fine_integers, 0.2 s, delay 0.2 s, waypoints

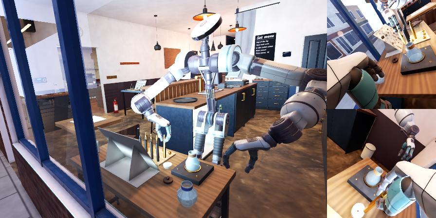R 561 -15 920, 0 5 -100, -19 98 5, 6, tips 22 44 152, 34 70 155, 9 71 154. L 569 432 892, 13 -23 -97, -47 84 -26, 68, tips 21 -14 153, 34 -102 155, 9 -102 154. Base. Camera 1310 658 1338, -73 -65 -22, -65 76 -6
56087,-1516,92047,-3044,31232,753,597,2179,4392,15237,3352,6972,15461,917,7085,15407,56888,43163,89191,-7723,29529,-3948,6773,2126,-1397,15325,3365,-10202,15459,866,-10218,15449,0,0,0

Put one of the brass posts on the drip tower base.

58732,3511,92307,-10513,29714,705,0,2278,5965,14703,3249,6318,15159,799,6389,15036,56878,43181,89193,-7724,29520,-3977,6791,2132,-1408,15327,3364,-10221,15460,863,-10222,15446,-47,51,0
